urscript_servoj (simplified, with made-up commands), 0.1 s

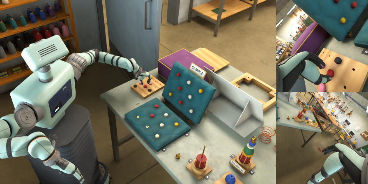R joints 55 120 -35 130 113 -66 61, 403 -354 312, 0 0 -100, 100 0 0, 81, tips 13 -10 103, 18 89 104, 3 90 105. L joints -18 61 20 116 60 -89 85, 350 556 65, 0 0 -100, -67 -74 0, 31, tips 13 -18 105, 18 -61 105, 3 -61 106. Torso joints 241. Base. Camera 863 -737 1255, -30 67 -68, 92 40 -1
right: servoj([0.9651, 2.0951, -0.6132, 2.2696, 1.9784, -1.1441, 1.0572])
right: rq_move(0)
right: set_thumb([0.013, -0.010, 0.103])
right: set_index([0.018, 0.089, 0.104])
right: set_middle([0.003, 0.090, 0.105])
left: servoj([-0.3108, 1.0688, 0.3546, 2.0196, 1.0423, -1.5489, 1.4849])
left: rq_move(158)
left: set_thumb([0.013, -0.018, 0.105])
left: set_index([0.018, -0.061, 0.105])
left: set_middle([0.003, -0.061, 0.106])
set_torso([0.241])
set_base([0.000, 0.000, 0.0000])

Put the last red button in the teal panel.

left: servoj([-0.3081, 1.0612, 0.3451, 2.0138, 1.0291, -1.5396, 1.4800])
left: set_middle([0.004, -0.060, 0.105])
